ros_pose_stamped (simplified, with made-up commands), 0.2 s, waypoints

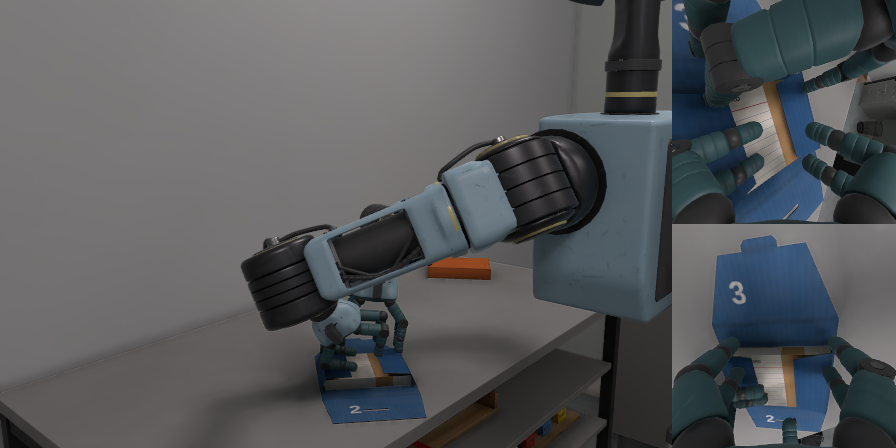R 490 2 42, 1 15 -99, -70 -70 -11, 92, tips 19 -54 131, 19 54 131, -19 52 131, -19 -54 131. L 444 54 38, -22 -60 -77, -72 -43 55, 36, tips 19 26 110, 19 -26 111, -19 -27 111, -19 26 111. Base. Camera -268 865 496, 68 -70 -20, -72 -70 -1
right_pose: {position: {x: 0.4904, y: 0.0021, z: 0.0418}, orientation: {x: -0.923, y: 0.378, z: 0.023, w: 0.069}}
right_gripper: {position: 0.0922}
right_thumb: {thumb_x: 0.0185, thumb_y: -0.0544, thumb_z: 0.1312}
right_index: {index_x: 0.0186, index_y: 0.0541, index_z: 0.1312}
right_middle: {middle_x: -0.0186, middle_y: 0.0524, middle_z: 0.1311}
right_ring: {ring_x: -0.0186, ring_y: -0.0541, ring_z: 0.1310}
left_pose: {position: {x: 0.4441, y: 0.0542, z: 0.0384}, orientation: {x: 0.844, y: -0.412, z: 0.034, w: 0.341}}
left_gripper: {position: 0.0364}
left_thumb: {thumb_x: 0.0186, thumb_y: 0.0262, thumb_z: 0.1105}
left_index: {index_x: 0.0186, index_y: -0.0265, index_z: 0.1108}
left_middle: {middle_x: -0.0186, middle_y: -0.0273, middle_z: 0.1115}
left_ring: {ring_x: -0.0186, ring_y: 0.0259, ring_z: 0.1105}
base: {forward: 0.0000, left: 0.0000, turn_left: 0.000}

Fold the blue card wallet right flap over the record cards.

right_pose: {position: {x: 0.4905, y: 0.0026, z: 0.0382}, orientation: {x: -0.925, y: 0.374, z: 0.020, w: 0.069}}
right_gripper: {position: 0.0921}
right_index: {index_x: 0.0186, index_y: 0.0540, index_z: 0.1313}
right_middle: {middle_x: -0.0186, middle_y: 0.0393, middle_z: 0.1322}
right_ring: {ring_x: -0.0186, ring_y: -0.0541, ring_z: 0.1315}
left_pose: {position: {x: 0.4450, y: 0.0542, z: 0.0349}, orientation: {x: 0.842, y: -0.411, z: 0.034, w: 0.346}}
left_gripper: {position: 0.0366}
left_thumb: {thumb_x: 0.0186, thumb_y: 0.0261, thumb_z: 0.1103}
left_index: {index_x: 0.0186, index_y: -0.0258, index_z: 0.1101}
left_middle: {middle_x: -0.0186, middle_y: -0.0353, middle_z: 0.1135}
left_ring: {ring_x: -0.0186, ring_y: 0.0262, ring_z: 0.1106}
base: {forward: -0.0001, left: 0.0000, turn_left: 0.000}
